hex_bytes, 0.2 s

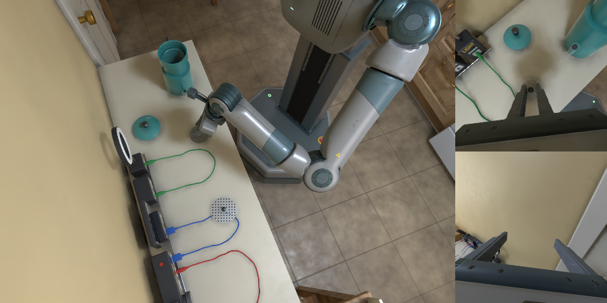R -301 485 729, -63 29 -72, -75 1 66, 128. L -96 1006 465, -36 93 9, 25 0 97, 23. Base. Camera 1917, 0 94 35, 100 -1 0

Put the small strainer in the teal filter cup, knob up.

800800800800800800000800800800800800800F07800800800
